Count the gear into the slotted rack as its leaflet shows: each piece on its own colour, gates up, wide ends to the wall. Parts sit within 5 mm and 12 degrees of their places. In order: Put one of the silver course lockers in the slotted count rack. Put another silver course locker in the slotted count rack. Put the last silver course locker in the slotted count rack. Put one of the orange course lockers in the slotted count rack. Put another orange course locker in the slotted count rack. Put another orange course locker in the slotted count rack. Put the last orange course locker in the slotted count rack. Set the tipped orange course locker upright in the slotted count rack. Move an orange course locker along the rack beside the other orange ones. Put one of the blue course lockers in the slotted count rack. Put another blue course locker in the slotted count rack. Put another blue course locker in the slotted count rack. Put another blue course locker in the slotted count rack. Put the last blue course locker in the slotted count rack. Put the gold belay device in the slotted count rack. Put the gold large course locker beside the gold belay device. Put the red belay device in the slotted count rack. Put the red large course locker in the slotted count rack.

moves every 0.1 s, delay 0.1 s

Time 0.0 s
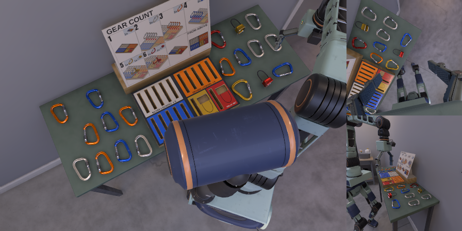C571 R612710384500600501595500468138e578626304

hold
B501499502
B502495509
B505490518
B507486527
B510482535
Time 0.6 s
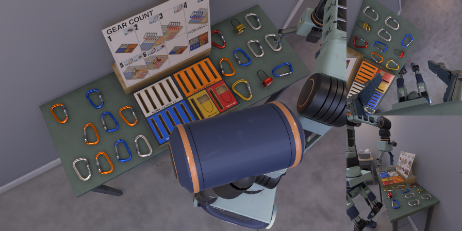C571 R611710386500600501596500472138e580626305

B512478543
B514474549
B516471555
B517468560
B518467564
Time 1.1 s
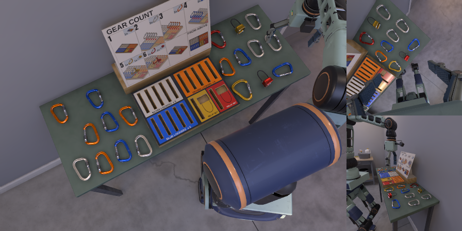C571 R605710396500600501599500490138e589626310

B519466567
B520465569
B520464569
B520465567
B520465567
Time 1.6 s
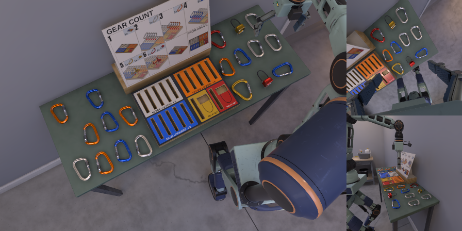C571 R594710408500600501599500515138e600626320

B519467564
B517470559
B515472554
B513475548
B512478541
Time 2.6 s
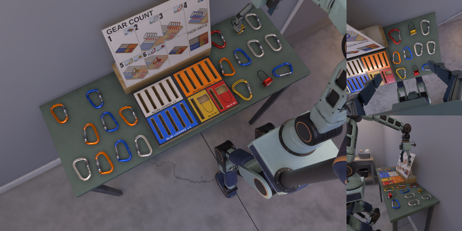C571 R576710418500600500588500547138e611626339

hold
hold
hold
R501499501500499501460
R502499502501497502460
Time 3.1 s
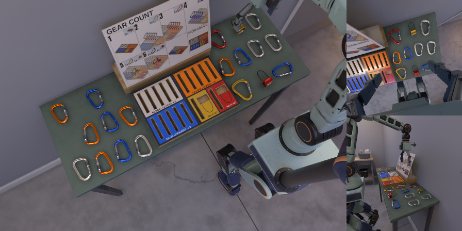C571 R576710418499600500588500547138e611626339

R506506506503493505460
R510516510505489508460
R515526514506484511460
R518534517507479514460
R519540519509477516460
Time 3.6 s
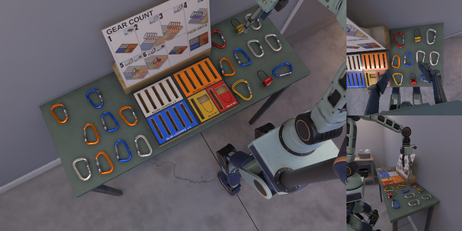C571 R582718423484599506575508565081e614625337

R520543519510476516460
R522545519510475517464
R522546521510474518500
R521547521510475517500
R520547520510476517500
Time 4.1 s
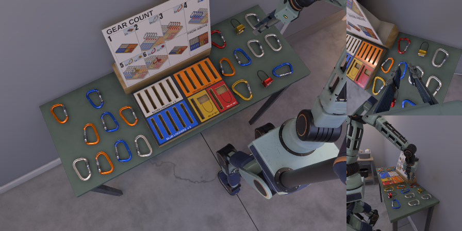C571 R593742434451587507534511594024e622631354

R517542517509479515500
R515537515507483512500
R510531511506487509500
R507527509504490507500
R504518506503494504500
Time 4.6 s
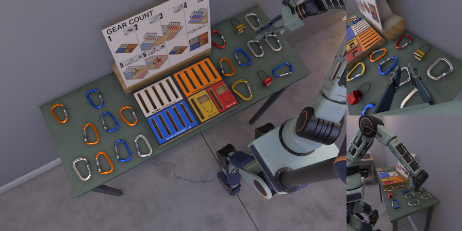C571 R601763443431572498499502600024e640651380

R501513503
R500506501
hold
R500500500500500500500
R500500500
hold
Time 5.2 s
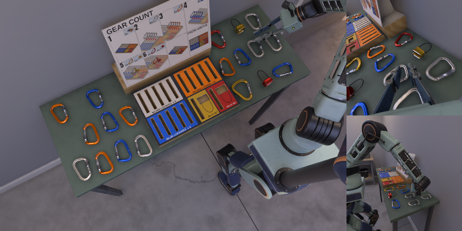C571 R602768444429571496495500600024e643658384

R499503501
R499508502
R498513502500499500500
R498516501
R498514501500499500500
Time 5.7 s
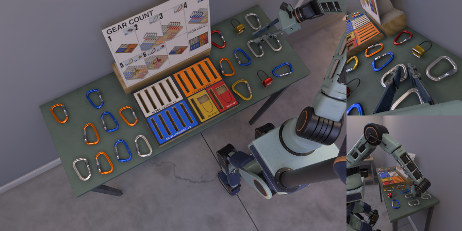C571 R601772445430571496494500600024e644660386

R499510501
R500505500
hold
hold
R500500500500500500476
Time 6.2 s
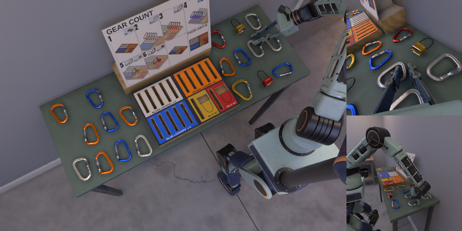C571 R601776445430571495493500600024e644663388

hold
hold
hold
hold
hold
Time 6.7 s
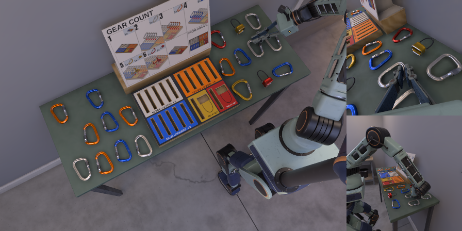C571 R601776445430571495493500600008e644663388

hold
hold
R500494500
R499487500
R493477496502500497500
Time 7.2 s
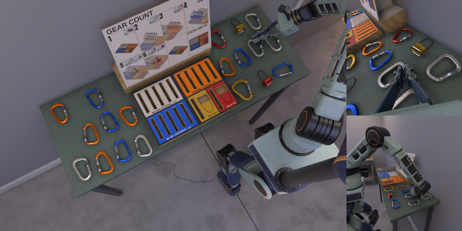C571 R601774445430571495493500600008e644663388

R484470491503500494500
R470470484505500489500
R458475477507499485500
R452481473508499483500
R449486472509499482500
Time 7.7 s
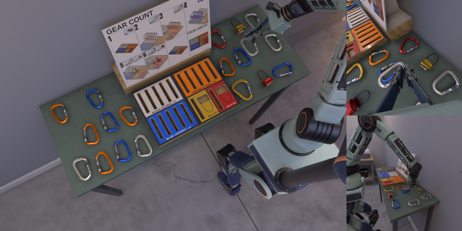C571 R586760437444583503493492599008e632644374

R449490471510499482500
R450493472509500482500
R451495473509500482500e462488468
R453496475509499483500e467494475
R455498476508500485500e467499481
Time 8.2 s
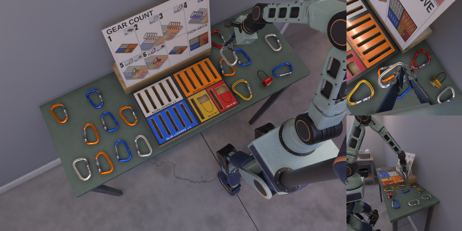C571 R558756421475595519486477596008e608631353

R454499475508500484500e465503486
R453499475509500484500e462507489
R452498475509500484500
R450499473510500483500
R448500472511500481500
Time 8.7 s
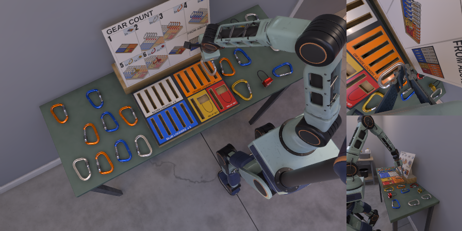C571 R532755407504594533477468592008e588633345

R447500472511500481500
R447501472510500482500
R450502473509500483500
R455503475509499485500
R463503480507499488500
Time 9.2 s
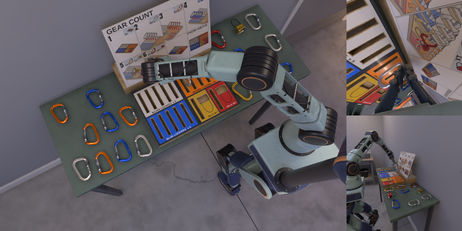C571 R504755392535580549465462586008e556653337

R471504484505499490500
R480505489504500492500
R489506494503500496500
R495505498501500498500
hold
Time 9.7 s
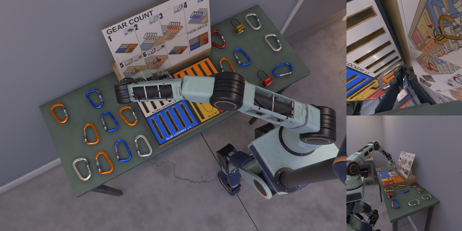C571 R492757385546569556459460582008e540674331

hold
hold
R500505499
R499509499
R499511499
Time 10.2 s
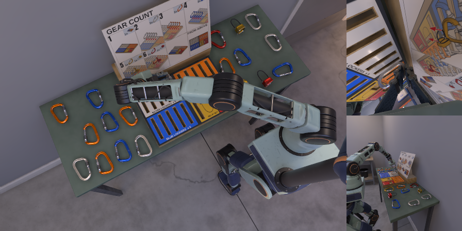C571 R492759385546569556459461582008e539676331

R500511499501500501500
R501512500
R500511500
R500510500
R500507500
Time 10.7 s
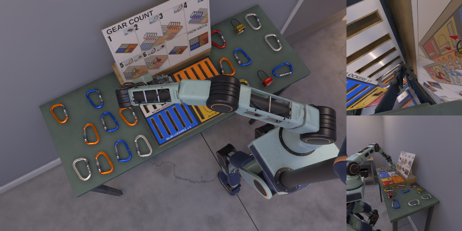C571 R492765385545569556460460582008e538679331

R500503500
hold
hold
R500500500500500500511
hold
hold
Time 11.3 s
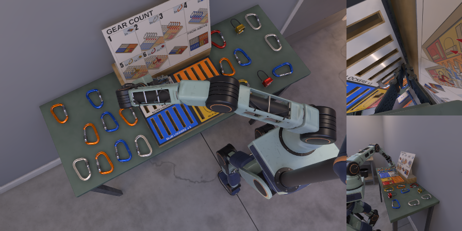C571 R492767385545569556460460582011e537680331

hold
R497498498
R493494496
R489488494500500500505
R487483493
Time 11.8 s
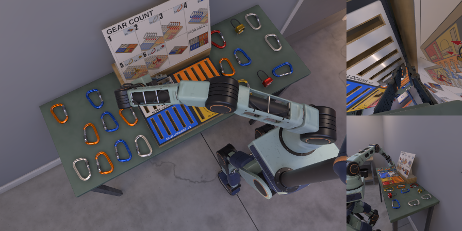C571 R490765384545569556460460582019e537681331

R492482495499500500500
R502485501499500502500
R517488510497500505500
R532492517495500509500
R544495523493500513500
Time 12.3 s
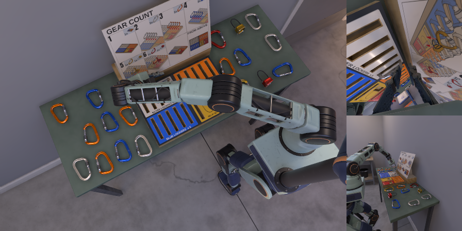C571 R490757384543572555461460583024e540674331

R552498526492500515500
R557500528491500516500
R559500528490500517500
R558500527490500516500
R558501528490500516500
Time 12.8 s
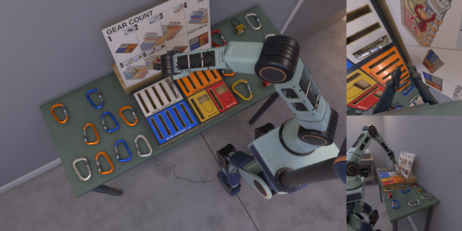C571 R518756398519588544472462588024e569642340

R556501528491500516500
R556500528491500516500
R554500527491500515500e545488510
R549500525492500514500e536494509
R546500524493500513500e532498513
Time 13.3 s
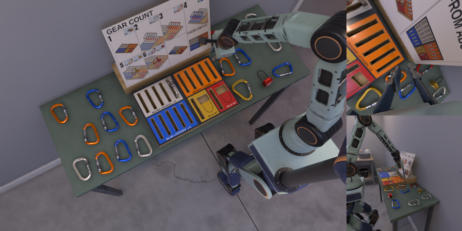C571 R549756414490595528482470594024e598630346

R547500525493500513500e532501517
R546500524493499513500e533504521
R547500525492499514500e537508525
R552499527492500516500e541514530
R556500530492500517500
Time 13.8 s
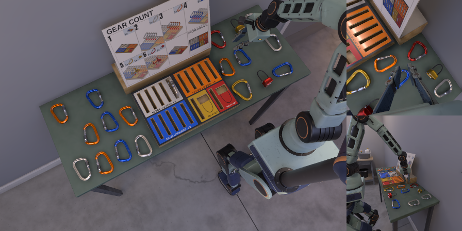C571 R575756427466593515488480597024e617631356

R557500530492499517500
R558500530491500517500
R557501529491500516500
R553505527492500515500
R547512524493500514500
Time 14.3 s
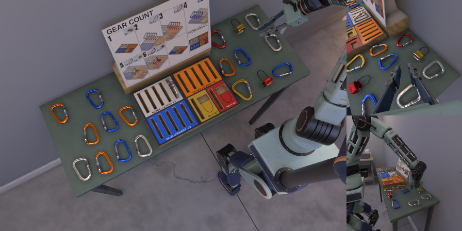C571 R606756444438578501492492599024e641647375

R536519519495500511500
R523525512496500507500
R511524506498500503500
R504518502
R501511500
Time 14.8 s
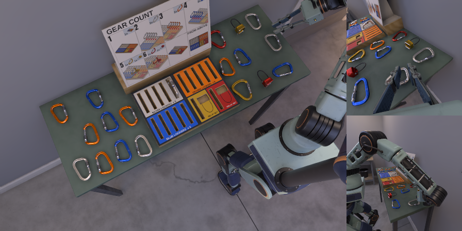C571 R624765452425565494492500600024e657670387

hold
hold
hold
hold
R498505500
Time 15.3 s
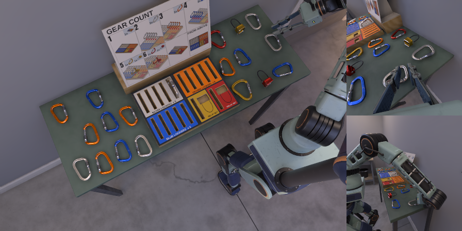C571 R624768452425566494492500600024e657671388

R497510501499499500500
R497514501
R497515501500499500500
R498513500
R499509500
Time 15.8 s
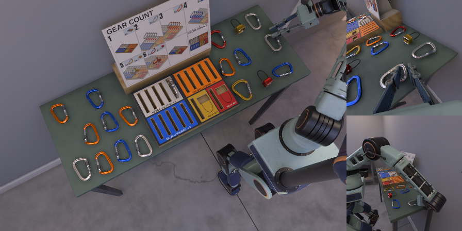C571 R623774453425566493491501600024e657675390

R500504500500500500500
hold
R500500501
R500500500500500500476
R500500500
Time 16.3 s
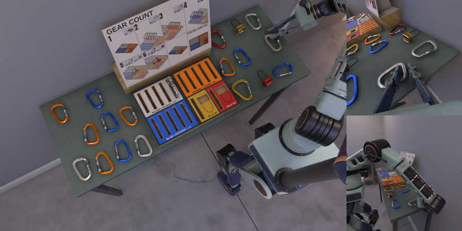C571 R623776453425566492490500600024e657677391

hold
hold
hold
hold
hold
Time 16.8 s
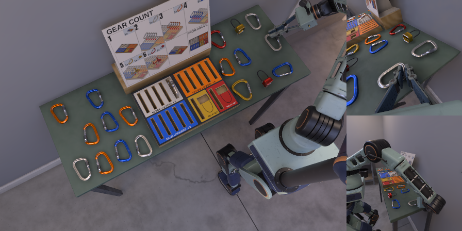C571 R623776453425566492490500600008e657677391

hold
R500494500
R500485500
R498471499500500499500
R494459497501500498500e488469488
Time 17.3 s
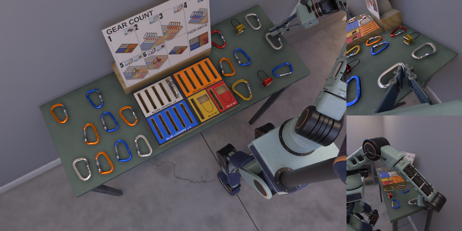C571 R623771453425566493490500600008e657675390

R485450492502499496500e480456481
R475448486503499494500e474448473
R465454481505500491500
R456462477506500488500
R450471474507499486500
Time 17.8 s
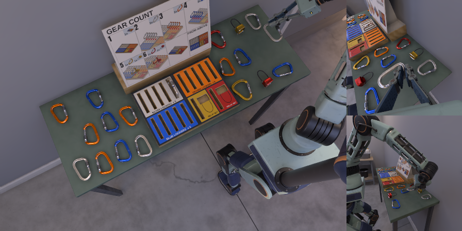C571 R609746446434575498491494599008e645650377

R448479473507499485500
R446485471508500485500
R445490471508500485500
R445494471508500485500
R444496471508500485500
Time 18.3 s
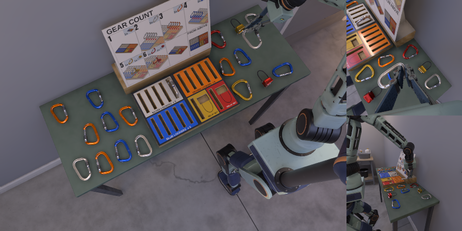C571 R580737431458590511487482598008e623630352

R444498471508500484500
R444499471509500484500
R443500471509500485500
R443499471509500485500
R443500471508500485500
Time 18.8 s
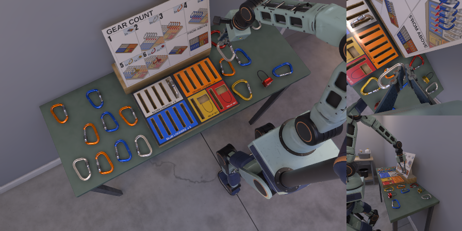C571 R549736414486595526480472594008e609626338

R444501471508501486500
R444501471509501486500
R444502471509500485500
R443505471509500485500
R443509471509500485500
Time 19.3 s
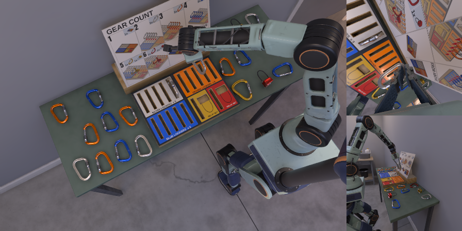C571 R518737398513590541471464589008e585633342

R444512471509500485500
R446516472509500486500
R453523476508500488500
R463528481507500490500
R476530488504499493500
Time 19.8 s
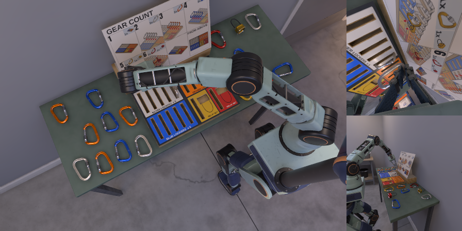C571 R489746383536576553462460583008e549661337

R488529495502499497500
R496522499
R499514500
R500506500
hold
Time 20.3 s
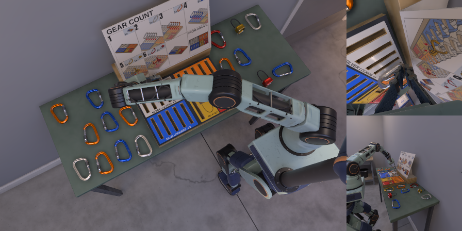C571 R484757381539573556460459582008e539677334

R500500501
R500500501500500499500
hold
hold
R500504499
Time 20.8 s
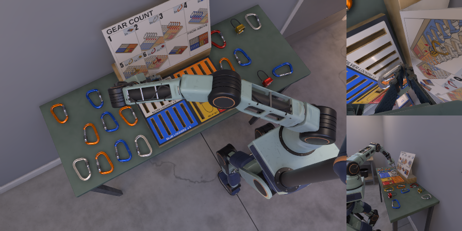C571 R484757381540573556459459582008e539678334

R500509499500501500500
R499512499
R499512500
R500512500
R500512500
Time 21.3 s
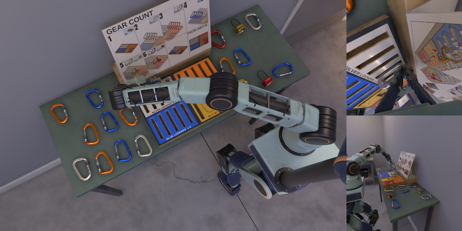C571 R484763381540573556460459582008e537681334

R500510500
R500507500
hold
hold
R500500500
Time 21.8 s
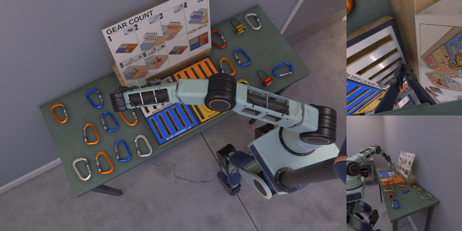C571 R484767381540573556460459582008e537683334

hold
R500500500500500500511
hold
hold
hold
hold
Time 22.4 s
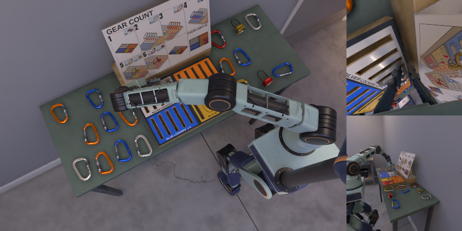C571 R484767381540573556460459582019e537683334

R496496498
R491490495500500500505
R488483493
R489478494
R498477499499500501500
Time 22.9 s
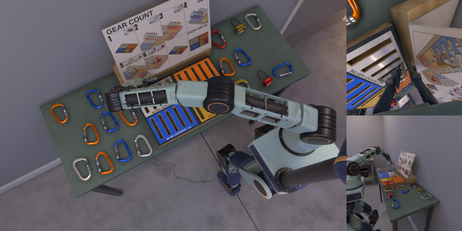C571 R480761378540573556460459582024e536685332

R510480506498500503500
R524484514497501506500
R536488519495501509500e538440523
R546490524493500511500
R553492527492500513500
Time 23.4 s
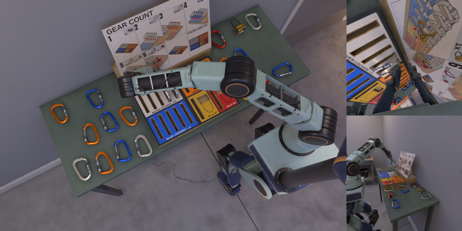C571 R491752385532580551465460585024e546666338

R557495528491501514500
R560497529490501514500
R559498529491501513500
R557499529491501513500
R558500530491501514500
